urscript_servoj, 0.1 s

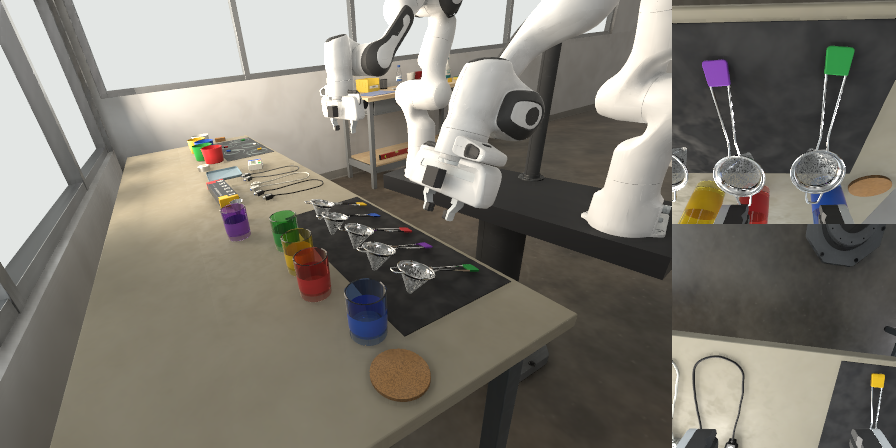R joints -3 -24 2 153 1 52 -2, 446 -368 212, 0 0 -100, 0 100 0, 80. L joints 13 12 2 132 -6 15 12, 636 208 137, 35 -7 -93, 15 99 -2, 42. Camera 1139 613 430, -48 -76 -44, -82 57 -10
servoj([-0.0513, -0.4234, 0.0315, 2.6633, 0.0178, 0.9020, -0.0343]) # right
rq_move(0) # right
servoj([0.2232, 0.2163, 0.0290, 2.2968, -0.1064, 0.2675, 0.2036]) # left
rq_move(121) # left

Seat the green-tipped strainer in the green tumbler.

servoj([-0.0516, -0.4234, 0.0322, 2.6633, 0.0168, 0.9016, -0.0332]) # right
servoj([0.1423, 0.2587, 0.0494, 2.4018, -0.1062, -0.0061, 0.1036]) # left
